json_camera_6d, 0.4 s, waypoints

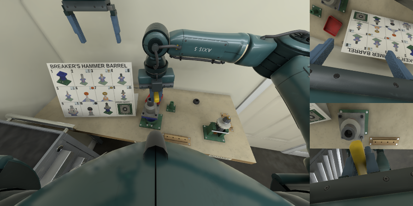R 4 -20 418, 1 63 77, 100 -5 4, 17. L -182 -216 354, 0 64 77, -100 0 0, 110. Base. Head 0 50. Camera 539, 0 -64 -77
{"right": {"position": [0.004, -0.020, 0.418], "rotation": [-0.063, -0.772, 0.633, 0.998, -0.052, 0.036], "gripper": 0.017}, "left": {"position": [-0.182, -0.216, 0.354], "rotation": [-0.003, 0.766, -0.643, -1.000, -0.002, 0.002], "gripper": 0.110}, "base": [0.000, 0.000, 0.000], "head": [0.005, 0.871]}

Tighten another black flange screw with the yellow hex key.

{"right": {"position": [0.002, -0.019, 0.417], "rotation": [-0.818, -0.446, 0.362, 0.575, -0.633, 0.519], "gripper": 0.000}, "left": {"position": [-0.182, -0.216, 0.354], "rotation": [-0.003, 0.766, -0.643, -1.000, -0.002, 0.002], "gripper": 0.110}, "base": [0.000, 0.000, 0.000], "head": [0.004, 0.869]}
